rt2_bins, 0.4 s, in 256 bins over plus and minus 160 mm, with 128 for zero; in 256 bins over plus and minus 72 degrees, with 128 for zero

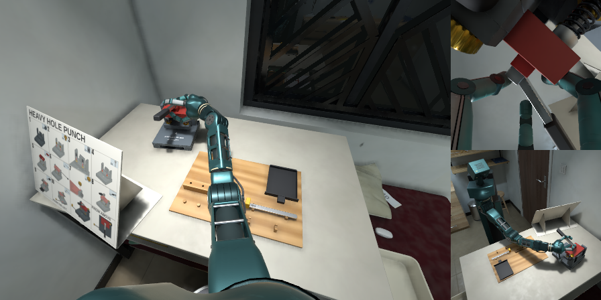R 508 592 163, -23 96 -16, -94 -26 -21, 45, tips 0 -29 152, 28 16 153, -27 16 153. Base. Head 34 46. Camera 97 45 562, 58 39 -71, 56 -83 0

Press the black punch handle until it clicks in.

0 129 129 138 128 128 128 187 128 122 130 128 128 128 128 128 128 128 128 128 128 128
